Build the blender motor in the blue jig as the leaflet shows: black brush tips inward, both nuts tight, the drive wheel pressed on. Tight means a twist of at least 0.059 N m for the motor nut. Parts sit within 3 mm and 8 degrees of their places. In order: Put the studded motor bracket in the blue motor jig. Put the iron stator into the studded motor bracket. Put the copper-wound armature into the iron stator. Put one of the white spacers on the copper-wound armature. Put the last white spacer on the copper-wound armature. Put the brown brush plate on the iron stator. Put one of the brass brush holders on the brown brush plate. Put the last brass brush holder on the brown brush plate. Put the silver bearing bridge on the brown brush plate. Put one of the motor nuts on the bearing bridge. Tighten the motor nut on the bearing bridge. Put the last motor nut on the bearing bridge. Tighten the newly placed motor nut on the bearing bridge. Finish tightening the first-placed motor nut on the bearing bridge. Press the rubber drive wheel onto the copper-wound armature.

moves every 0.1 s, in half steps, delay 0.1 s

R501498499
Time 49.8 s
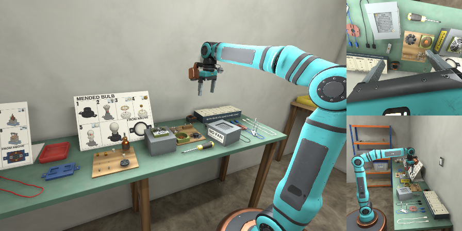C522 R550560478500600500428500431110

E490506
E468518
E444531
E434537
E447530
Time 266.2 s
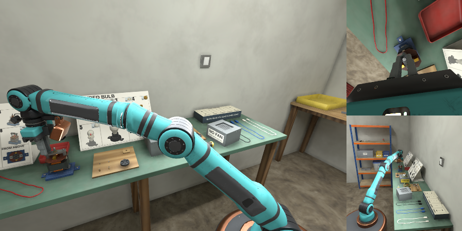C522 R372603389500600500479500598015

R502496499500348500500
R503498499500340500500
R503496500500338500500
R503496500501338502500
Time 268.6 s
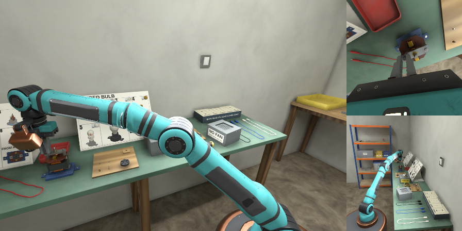C522 R372603389500600500592500538009

R503498499500514500500
R503498499500580500500
R503498499500628500500
R503498499500650500500
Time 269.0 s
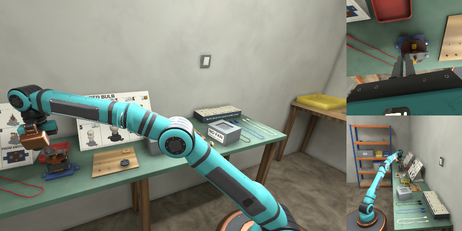C522 R372603389500600500590500543008

R502498499500658500500
R502498500500662500500
R502498500500662500500
R502498499500662500500
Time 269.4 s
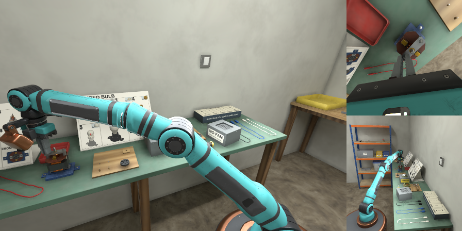C522 R372603389500600500595500468008

R502498499501662502500
R501498499501662501500
R503496500500664503500
R502496501499664502500
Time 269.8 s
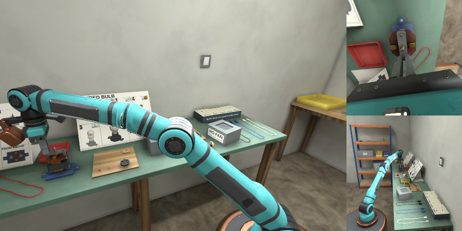C522 R372603389500600500540500408008

R502496500500664502500
R502496500500662500500
R502496500500662500500
R502496499500662500500
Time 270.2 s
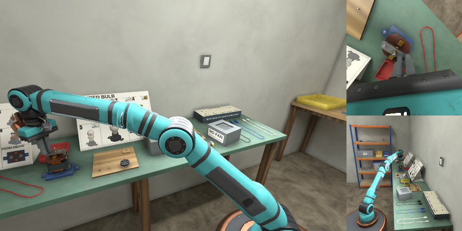C522 R372603389500600500450500413008

R502496499500662500500
R503496500500662500500
R502496501500662500500
R502496501500662500500
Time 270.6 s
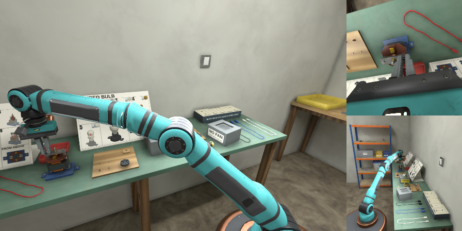C522 R372603388500600499405500468008

R502496500500662500500
R502496500500664500500
R502496499500664500500
R503496501500664500500
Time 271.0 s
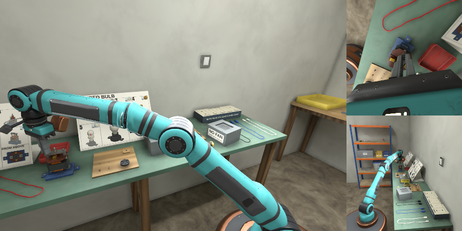C522 R372603388500600500418500558008

R503496500500660500500
R503496500500624500500
R503496499500580500500
hold
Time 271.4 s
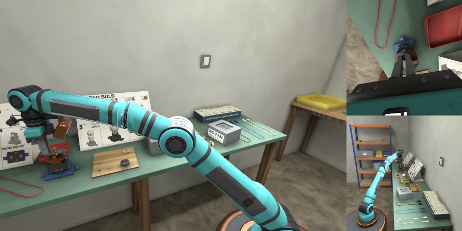C522 R372603388500600500481500598008

hold
hold
hold
hold
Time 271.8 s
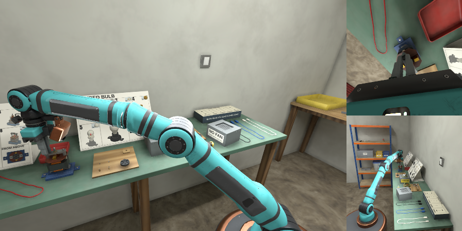C522 R372603388500600500492500600008

R504496500500500500507
hold
hold
hold
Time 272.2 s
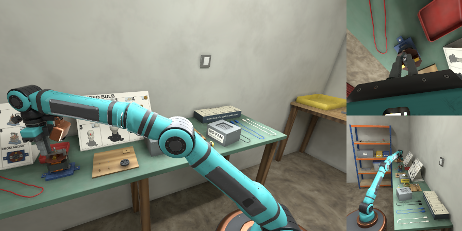C522 R372603388500600500492500600015

R502496500500496500500
R502496500500462500500
R502496500500416500500
R504496500500376500500
R504496501500352500500
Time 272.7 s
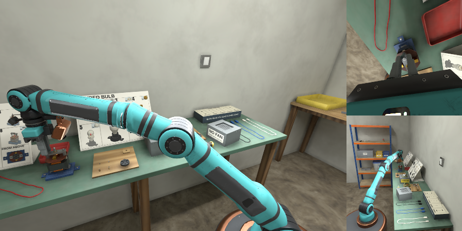C522 R372603388500600500471500596015

R504496500500342500500
R503496499500340500500
R503498500500338500500
R502498499500338500500
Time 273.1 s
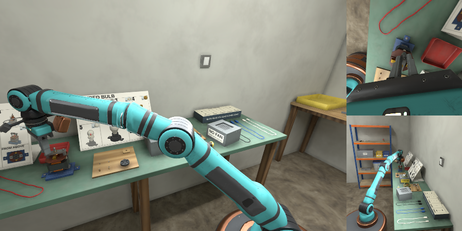C522 R372603389500600500407500537015

R502498499501338502500
R502496500500338502500
R504496500500338502500
R504496501500336500500
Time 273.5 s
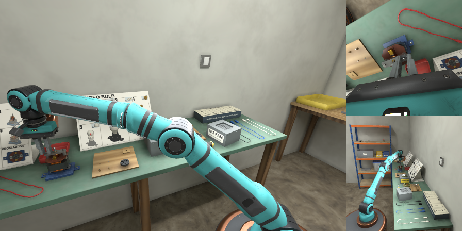C522 R372603388500600500406500466015

R504496500500336500500
R503496500500336500500
R503496500498338501500
R503496501498338501500
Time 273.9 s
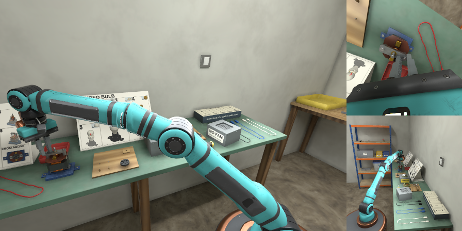C522 R372603388500600500462500407015

R504496501500338500500
R504496500500338500500
R504496499500338500500
R503496499499338502500
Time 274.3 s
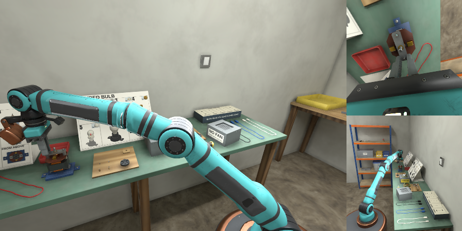C522 R372603388500600500552500414015

R503496499499338502500
R503496500500338500500
R503496500500338500500
R503498501500336500500
